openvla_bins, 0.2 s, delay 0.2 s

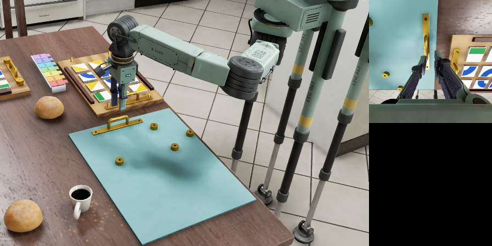R -198 -64 1572, -11 80 59, -52 -55 65, 18. Base. Camera 986, 11 -80 -59

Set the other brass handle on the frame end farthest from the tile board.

127 131 128 128 128 128 38 128 128 128
